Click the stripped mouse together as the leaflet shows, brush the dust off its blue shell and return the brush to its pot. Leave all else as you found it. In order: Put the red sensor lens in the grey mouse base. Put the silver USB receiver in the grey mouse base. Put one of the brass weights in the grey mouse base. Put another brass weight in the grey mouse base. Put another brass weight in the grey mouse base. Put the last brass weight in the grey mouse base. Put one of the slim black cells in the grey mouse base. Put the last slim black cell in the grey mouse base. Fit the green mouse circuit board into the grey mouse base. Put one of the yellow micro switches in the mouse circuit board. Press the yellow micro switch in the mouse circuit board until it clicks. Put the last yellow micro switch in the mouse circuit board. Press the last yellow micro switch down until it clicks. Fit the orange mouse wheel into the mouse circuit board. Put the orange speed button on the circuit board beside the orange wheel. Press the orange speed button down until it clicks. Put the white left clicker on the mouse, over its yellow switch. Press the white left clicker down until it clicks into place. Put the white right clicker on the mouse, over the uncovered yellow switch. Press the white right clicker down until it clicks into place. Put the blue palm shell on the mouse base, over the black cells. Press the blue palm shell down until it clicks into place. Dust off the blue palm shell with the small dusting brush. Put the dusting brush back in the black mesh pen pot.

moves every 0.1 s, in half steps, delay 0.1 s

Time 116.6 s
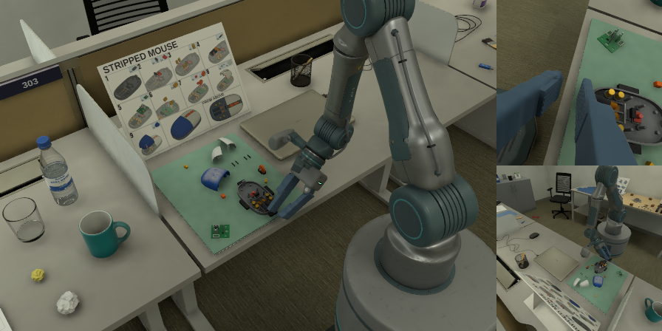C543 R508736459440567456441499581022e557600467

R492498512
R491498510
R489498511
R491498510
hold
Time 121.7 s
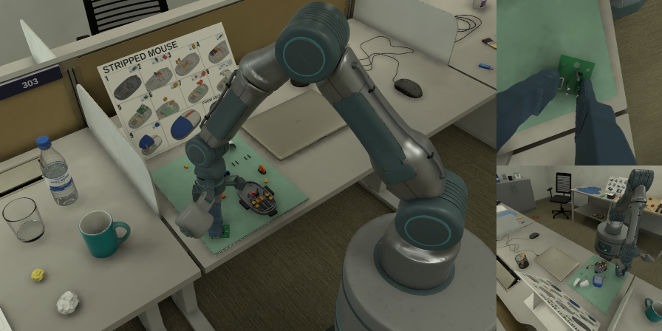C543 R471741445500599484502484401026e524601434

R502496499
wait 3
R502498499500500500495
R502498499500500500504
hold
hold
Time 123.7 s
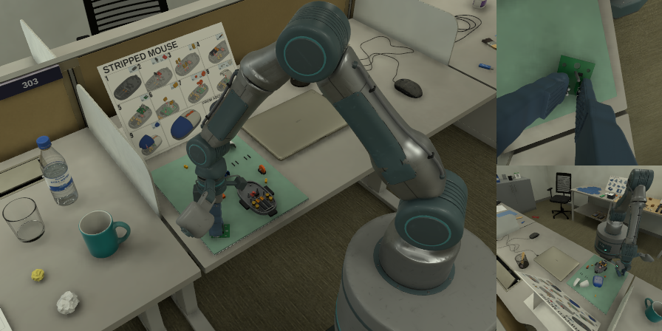C543 R472741446500599484502484401015e525600434

R510484513500510500500
R518482529500522500500
R526476550500536500500
R531470563500546500500
R537468576500556500500
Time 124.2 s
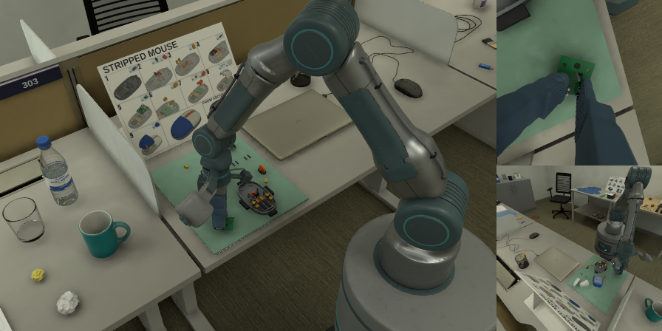C543 R474737451498599484487484402015e529598436

R541470583500560500500
R543476586501562502500
R542484584501562502500
R537494578502556499500
R533504567502548499500
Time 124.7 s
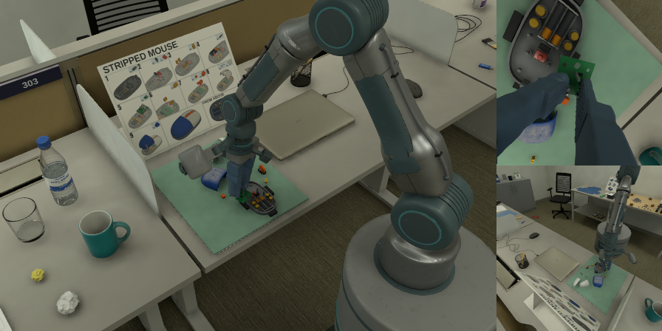C543 R485731473488598487438482423015e540594444

R521516543502532499500
R513524523500516500500
R505518507502506499500
hold
hold
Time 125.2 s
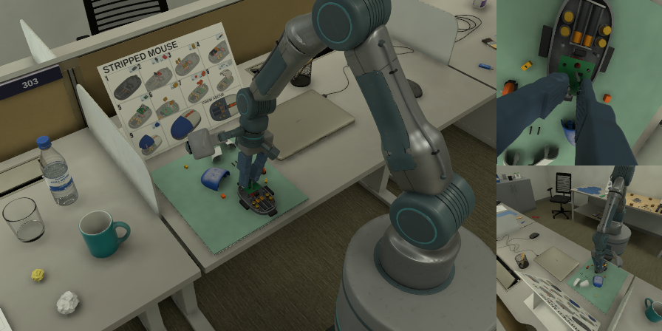C543 R490735483486598490421483442015e542596449

hold
R502500499
R502502499
R502504499501500502500
R502504499
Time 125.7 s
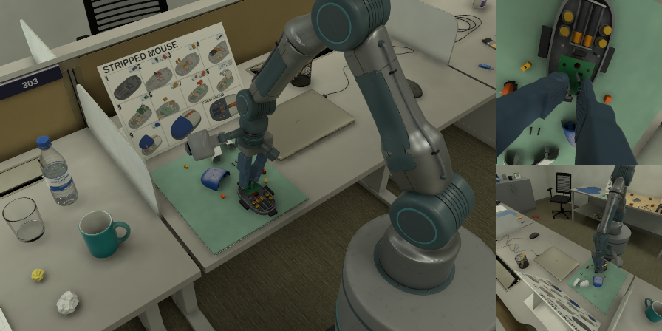C543 R490735483486599490421483442015e541596449

R502502499
hold
hold
hold
R502502499
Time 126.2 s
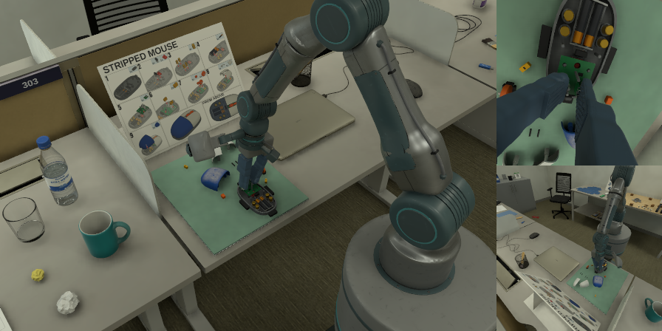C543 R490736483485599491421483442015e541596450

R502506499
R502510499
R502508499500500500510
R502504499500500500507
hold
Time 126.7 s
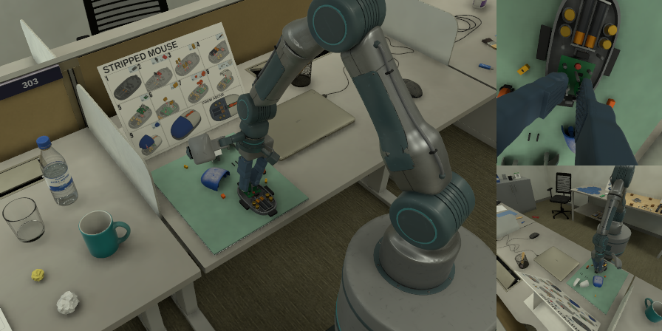C543 R490739483486599491421483442023e540597451

hold
hold
R499496498
R499490498
R499474498
R498458501498496501504
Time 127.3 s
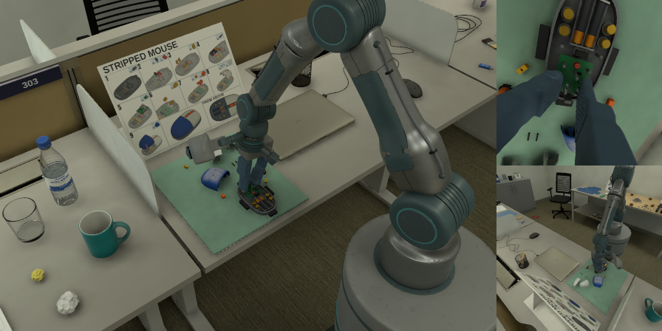C543 R490738483486599491421483442022e540597450

R481454507493482505500
R464462517488464509500
R449472524485452512500
R443480525483444517500
R441484525484442524500
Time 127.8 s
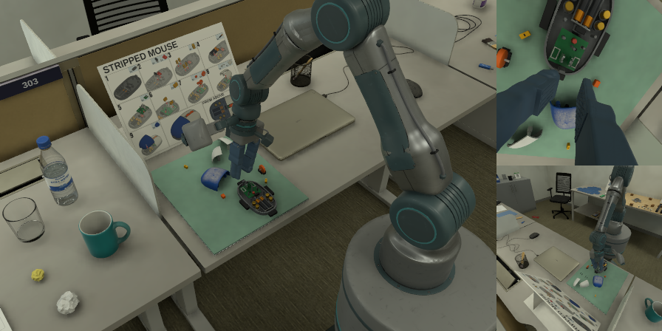C543 R483729486483597481437475427026e541597452

R443486525485444527500
R445488524487446531500
R447494523488446535500
R447502523490448539500
R447510523490450540500
